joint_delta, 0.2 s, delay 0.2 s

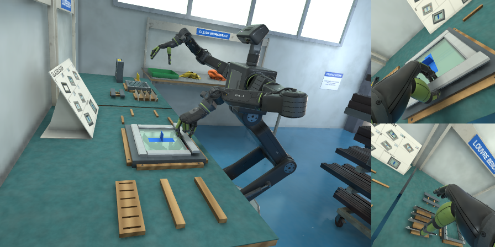R joints 109 67 -77 110 -104 82 -137, 497 -305 294, 17 0 -99, 99 0 17, 96, tips 15 -12 123, 21 106 124, 4 106 125, -13 107 122, -28 104 102. L joints 109 85 -118 132 50 -62 67, 408 333 54, 3 -2 -100, -99 -15 -2, 28, tips 15 -25 124, 23 -67 126, 6 -67 125, -10 -43 56, -22 -41 51. Torso joints 325. Base. Camera 622 1275 454, -20 -92 -34, -98 16 14

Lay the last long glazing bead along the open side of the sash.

L489494495491487512507486t501489497i499506499m500505498r500501500l501500500 B500500500
